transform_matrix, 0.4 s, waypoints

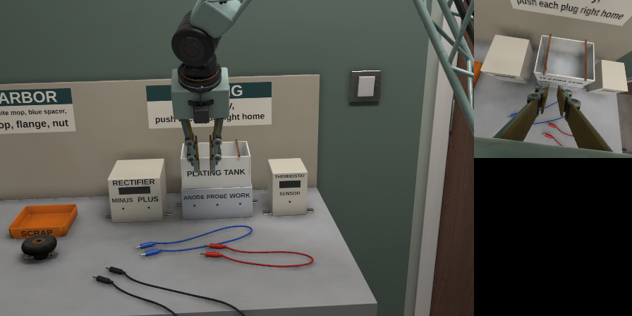R 813 108 174, 38 -22 -90, -50 -87 0, 25. Base. Camera -244 693 584, 80 -51 -32, -55 -84 -2
matrix: 0.778 -0.497 0.383 0.813 -0.446 -0.867 -0.221 0.108 0.443 0.001 -0.897 0.174; gripper: 0.025
base: 0.000 0.000 0.000

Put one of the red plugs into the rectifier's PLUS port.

matrix: 0.933 -0.104 0.345 0.744 -0.090 -0.994 -0.057 0.130 0.349 0.022 -0.937 0.127
